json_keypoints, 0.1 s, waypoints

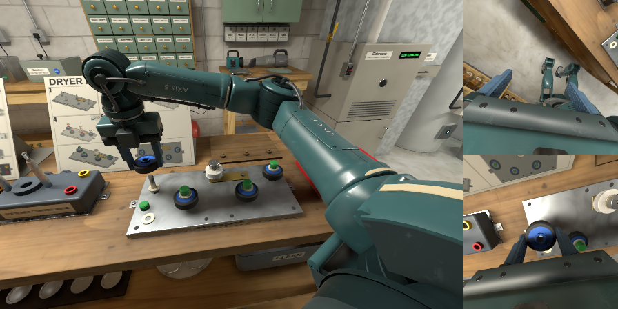R 511 -99 116, 10 -5 -99, -46 -89 0, 55. L 310 271 302, 0 1 -100, 0 -100 -1, 110. Base. Head -37 34. Camera 100 -53 382, 66 -49 -56, -60 -80 0
{"right": {"points": [498.8, -92.1, 235.0, 528.0, -65.3, 115.7, 493.2, -132.0, 115.9]}, "left": {"points": [309.9, 270.2, 422.3, 309.6, 206.0, 301.9, 309.5, 336.0, 302.7]}, "base": [0.0, 0.0, 0.000], "head": [-0.640, 0.600]}

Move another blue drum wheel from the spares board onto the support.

{"right": {"points": [499.0, -92.3, 203.7, 526.1, -69.6, 84.4, 495.0, -127.6, 84.5]}, "left": {"points": [309.8, 271.1, 421.7, 309.8, 206.1, 301.7, 309.8, 336.1, 301.7]}, "base": [0.4, 0.0, -0.001], "head": [-0.638, 0.600]}
